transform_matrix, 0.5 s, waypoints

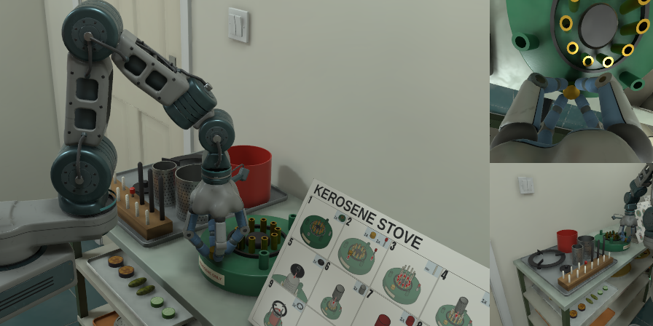R 373 -276 78, 0 0 -100, -62 -78 0, 26, tips 0 -22 157, 23 0 157, 0 23 157, -23 0 157. Camera -439 -1031 752, 70 59 -40, 65 -76 2
matrix: 0.782 -0.624 0.000 0.373 -0.624 -0.782 0.003 -0.276 -0.002 -0.003 -1.000 0.078; gripper: 0.026; thumb: 0.000 -0.022 0.157; index: 0.023 0.000 0.157; middle: 0.000 0.023 0.157; ring: -0.023 0.000 0.157

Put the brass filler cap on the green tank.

matrix: -0.119 -0.993 0.001 0.373 -0.993 0.119 0.001 -0.276 -0.001 -0.001 -1.000 0.079; gripper: 0.011; thumb: 0.000 -0.009 0.151; index: 0.004 0.001 0.148; middle: 0.000 0.002 0.147; ring: -0.003 0.001 0.146
